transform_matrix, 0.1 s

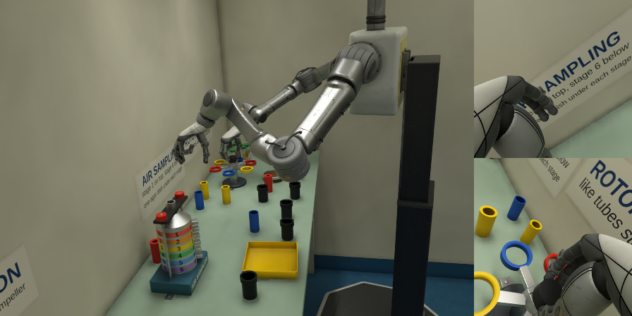R 695 -51 956, -1 -1 -100, 64 77 -1, 30, tips 15 28 134, 26 75 135, 7 74 135, -11 45 62. L 601 417 1121, 0 0 -100, -97 -24 0, 72, tips 11 -7 134, 26 -95 135, 7 -95 135, -11 -43 71. Base. Camera -153 1537 1589, 43 -84 -33, -90 -44 -8
right matrix: -0.768 0.641 -0.008 0.695 0.641 0.768 -0.006 -0.051 0.002 -0.009 -1.000 0.956; gripper: 0.030; thumb: 0.015 0.028 0.134; index: 0.026 0.075 0.135; middle: 0.007 0.074 0.135; ring: -0.011 0.045 0.062
left matrix: 0.242 -0.970 -0.002 0.601 -0.970 -0.242 -0.002 0.417 0.001 0.003 -1.000 1.121; gripper: 0.072; thumb: 0.011 -0.007 0.134; index: 0.026 -0.095 0.135; middle: 0.007 -0.095 0.135; ring: -0.011 -0.043 0.071
base: 0.000 0.000 0.000

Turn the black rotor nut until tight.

right matrix: -0.425 0.905 0.000 0.693 0.905 0.425 0.003 -0.050 0.003 0.002 -1.000 0.956; gripper: 0.015; thumb: 0.015 0.043 0.130; index: 0.025 0.065 0.133; middle: 0.006 0.066 0.133; ring: -0.011 0.045 0.060
left matrix: 0.242 -0.970 -0.001 0.601 -0.970 -0.242 -0.002 0.416 0.002 0.002 -1.000 1.122; thumb: 0.012 -0.006 0.134; ring: -0.011 -0.044 0.071
base: 0.000 0.000 0.001
